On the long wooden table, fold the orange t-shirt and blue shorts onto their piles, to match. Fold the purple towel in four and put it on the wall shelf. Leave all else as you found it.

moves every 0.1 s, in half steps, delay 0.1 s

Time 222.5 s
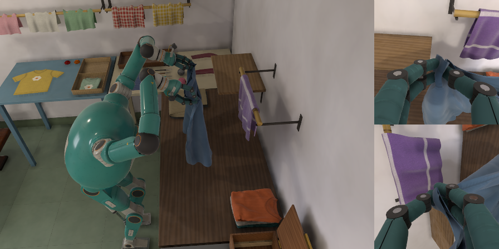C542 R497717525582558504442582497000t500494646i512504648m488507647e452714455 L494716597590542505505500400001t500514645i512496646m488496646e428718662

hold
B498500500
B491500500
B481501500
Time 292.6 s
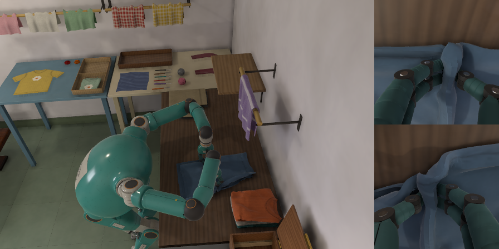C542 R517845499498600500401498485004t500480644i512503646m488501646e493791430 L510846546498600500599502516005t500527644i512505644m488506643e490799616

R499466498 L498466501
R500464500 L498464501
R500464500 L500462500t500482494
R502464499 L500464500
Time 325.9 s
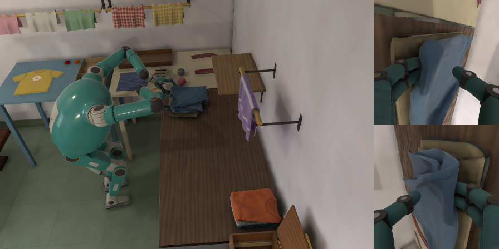C542 R460831664582557507443582494046t500468645i512531646m488531646e441779596 L457833712582558506557418506046t500532646i512470647m488469647e369788770

hold
hold
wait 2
R497500500 L497502500
hold
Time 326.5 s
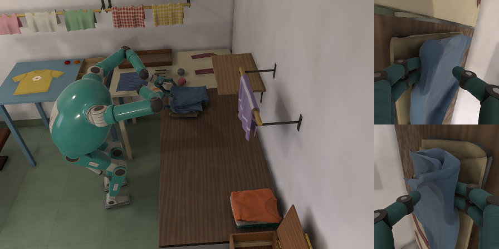C542 R460831664582557507443582494046t500468645i512531646m488531646e441779596 L457832712582558506557418506046t500532646i512470647m488469647e369788770

hold
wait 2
R494500499 L494500499
R486500498501502502500 L487498500
R476500498500502503500 L474498500501502502500
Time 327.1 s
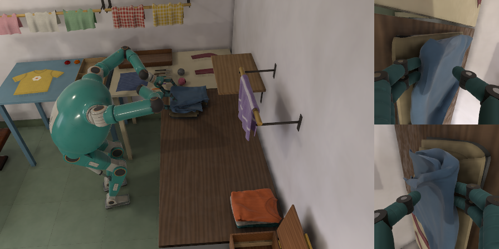C542 R459831664582557507443582494046t500468645i512531646m488531646e441779596 L455833711581558506557418506046t500532646i512470647m488469647e368788770

R468498497501502504500 L467498500502502503500
R468492497501504507500e499488511 L468494497503502508500
R473488498500504510500e495474509 L473488498503502510500e494488499
R482474499500502513500e492458499 L483474498500502513500e493466501
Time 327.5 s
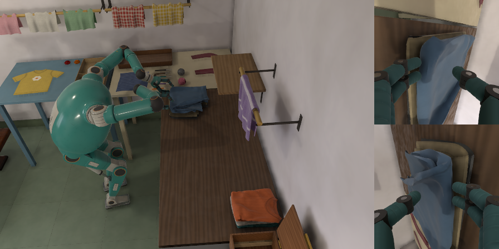C542 R453830664580560505440580495046t500468645i512531646m488531646e441778598 L450832711580560506560420505046t500532646i512470647m488469647e366786771

R489460499500500516500e492458486 L489460499498502517500
R494446499498500517500e492462481 L494444499499500518500
R499440498498500517500e490460480 L496440498499500518500
R500442500498500517500e491464479 L499442498500500516500
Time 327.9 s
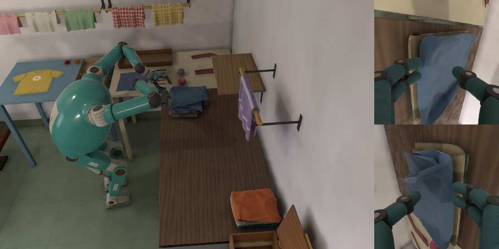C542 R449821664572569505431572495046t500468645i512531646m488531646e439767595 L447822711572570505569428504045t500532646i512470647m488469647e365776770

R502446499500500516500 L500448500500500516500
R505450496498500514500 L504448499500500516500
R508452491498502514500 L506450498498500514500
R509452488500500513500 L508452497500500513500
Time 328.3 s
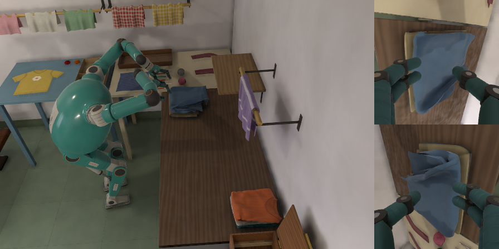C542 R450810663563577504423563495046t500468645i512531646m488531646e437762591 L447811711563577504577437505045t500532646i512470647m488469647e367770768

R509452485500500513500 L508452497500500513500
R512454483498500514500 L511450494498500514500
R515454480498500514500 L513452495498500514500
R517456479499500511500 L516454495500500513500e522472473
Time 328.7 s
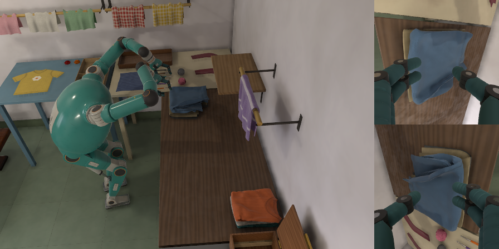C542 R452799660555584504417555494046t500468645i512531646m488531646e436759585 L448800710555583503583445505045t500532646i512470647m488469647e371765763

R518458478499502511500 L516454495500500513500
R517464479499502511500 L513460495500500510500
R515470483499500508500 L512468496499500508500
R510480490499500506500 L510478497501500507500
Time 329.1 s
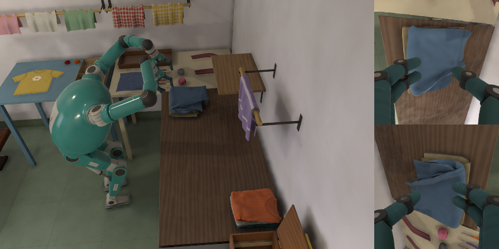C542 R455792655548588503413548495046t500468645i512531646m488531646e435757582 L451792709548588503587452506045t500532646i512470647m488469647e374761759

R508488494 L507486499
R505494496
R502498499500500500500
L500500500
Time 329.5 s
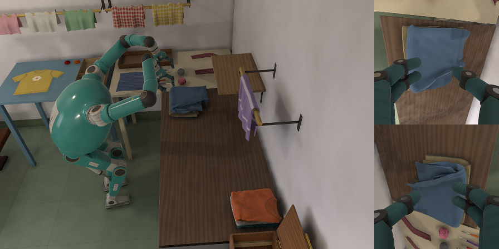C542 R456789654546589503411546494046t500468645i512531646m488531646e434756581 L453789709545589503589454505045t500532646i512470647m488469647e376760756

hold
hold
R497492500e502500503 L500492500e503500500
R497478500e505498506 L500478500e506494498
R498464501e505490509 L499462498e505484496
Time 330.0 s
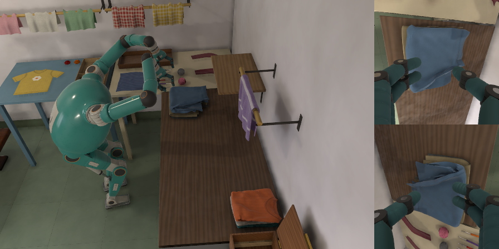C542 R456786654546589503411546494046t500468645i512531646m488531646e435756582 L453786709546589503589454505045t500532646i512470647m488469647e377759756

R498452501e503484510 L499452498e505476493
R498448501e500478510 L497448500e503472495
R500450500500500497500e499472506 L498450501502500499500e501468494
R499452498e495466504 L500452500e496462495
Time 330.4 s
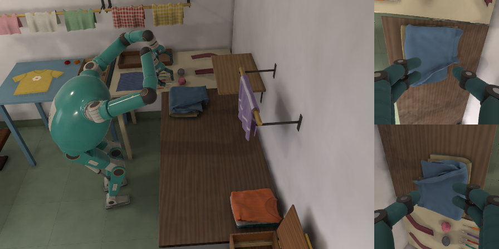C542 R456775654546589503412547494046t500468645i512531646m488531646e435751584 L452775709546589504589454505045t500532646i512470647m488469647e378753755

R499458498e494466502 L500458500e495462497
R500458500e494464502 L499456498499500498500e493460495
R498452501e491458502 L499450498e492454493
R497450500e487456500 L499450498e491452492
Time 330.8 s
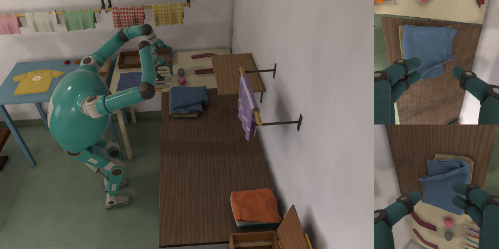C542 R455765654547588503412547494046t500468645i512531646m488531646e433743584 L452764708547588503588453505045t500532646i512470647m488469647e376743753

R499458498e487460500 L500458500e491456492
R500462500e486462498 L500462500e490458490
R501460502e484462500 L500462500e489458489
R501464502e483466501 L500466500e487460487
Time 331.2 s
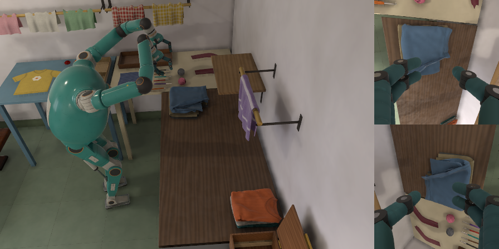C542 R455755653547588503412547495046t500468645i512531646m488531646e430734584 L452755708547588503588453505045t500532646i512470647m488469647e374734751

R501480502e482474499 L504480502500500503500e486466485
R506496501500500503500e486488498 L506498501e491482489
R506510501e497506502 L506512501500500503500
hold
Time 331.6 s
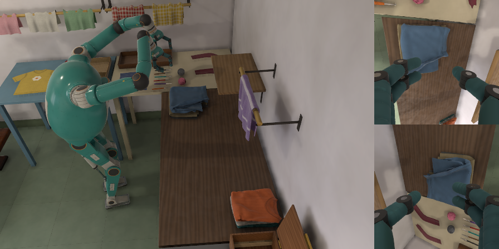C542 R456754654545589503411545494046t500468645i512531646m488531646e427731584 L452754708545589503589455505045t500532646i512470647m488469647e372730749

hold
R497490500
L497494500
R500494500t500493500i500507500m500507500 L498492501t500507500i500492500m500493500
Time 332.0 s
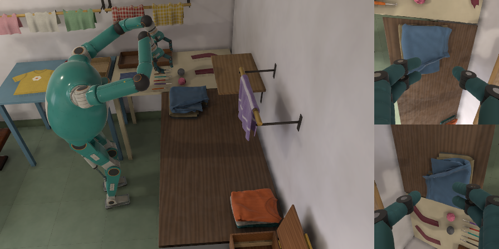C542 R456754654546589503411546494046t500468645i512531646m488531646e428732584 L453754708545589503589455505045t500532646i512470647m488469647e372730749

R503486500500498497500e496484498 L498486501500498497500
R502472503502496493500e491468492 L496472498501496492500m500494500
R502452503503496488500e483448488 L493454495503494488500
R504438502502494483500e476436486 L491438495503494485500
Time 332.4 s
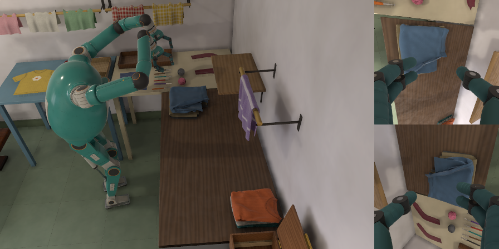C542 R457748654550587505414550493059t500461645i512537646m488537646e426725583 L452749708549587505586450507059t500539646i512462647m488463647e371728749

R504430502504492482500e474438483 L491428495502492480500
R505428503505492481500e478452484 L492428496502492480500
R507424505504490479500 L493424495504492479500
R508426504504490479500 L491426495505490481500
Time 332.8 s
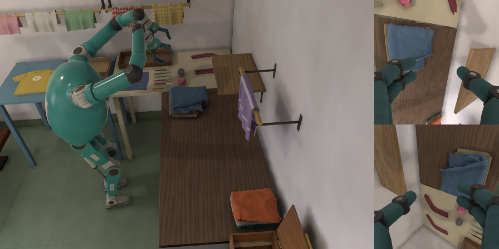C542 R458733655561578510422562489059t500461645i512537646m488538646e421715581 L451733707561579510578438511059t500539646i512462647m488462647e369721748

R507424505505492481500 L491426495505490481500
R505424503505492481500 L492426493504492479500
R505426503504490479500 L491426495504492479500
R508428504504492479500 L491426495502490480500
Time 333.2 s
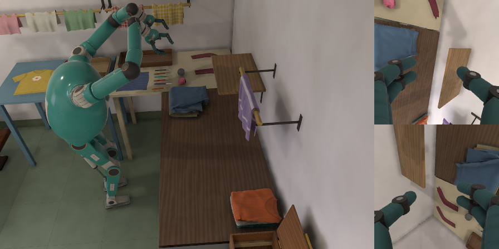C542 R460719656570570516431572487059t500461645i512537646m488538646e419711580 L449719706570569516568428513060t500539646i512462647m488462647e368716746

R507428505502492480500 L492428493502490480500
R507430505502492480500 L493430495505492481500
R505434503504492482500 L493436495504492482500
R505446503503494485500e488484494 L495446497503494485500
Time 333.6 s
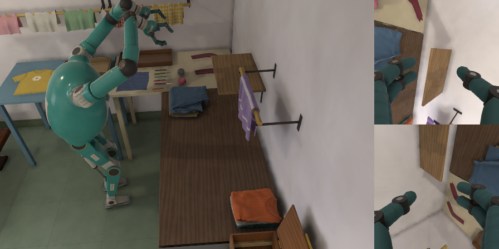C542 R462701657579557523445582484059t500461645i512537646m488538646e416706580 L448701706579557524555418516060t500539646i512462647m488462647e366708742

R504464502503496490500e491488495 L496464498503496490500
R503478500502496493500e495494494 L497478500501498494500
hold
R500498500
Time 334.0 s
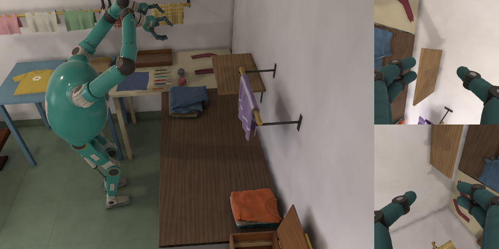C542 R462696657581553526450585484059t500461645i512537646m488538646e414704580 L447696705581553525551415516060t500539646i512462647m488462647e365706741

hold
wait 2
B501498499
B502495499
B503492498
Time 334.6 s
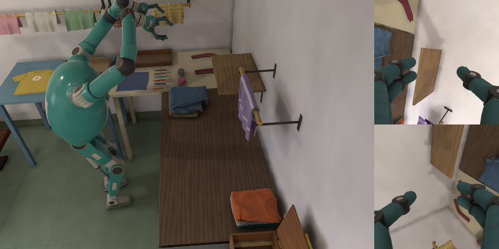C542 R462696657581553526450585484059t500461645i512537646m488538646e415704579 L447696705581553525550415516060t500539646i512462647m488462647e365706741

B504489497
B505486496
B506484496
B507482495
